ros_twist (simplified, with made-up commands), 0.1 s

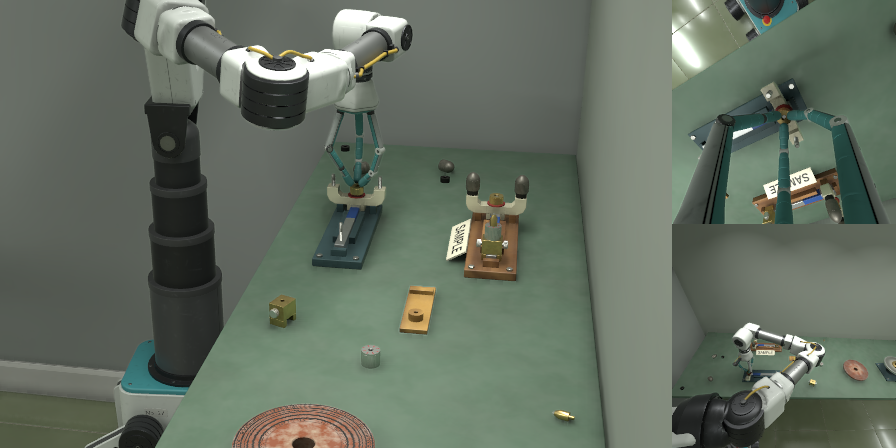R 390 -153 83, 0 1 -100, 90 44 0, 11, tips 0 -12 199, 10 6 199, -11 6 199. Base. Camera 481 -2004 795, -6 91 -40, 100 7 -1

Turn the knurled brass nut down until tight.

twist: {linear: {x: 0.000, y: 0.000, z: -0.020}, angular: {x: 0.01, y: 0.00, z: 0.43}}
gripper: {position: 0.011}
thumb: {thumb_x: 0.000, thumb_y: 0.000, thumb_z: 0.000}
index: {index_x: 0.000, index_y: 0.000, index_z: 0.000}
middle: {middle_x: 0.000, middle_y: 0.000, middle_z: 0.000}
cmd_vel: {linear: {x: 0.000, y: 0.000}, angular: {z: 0.00}}
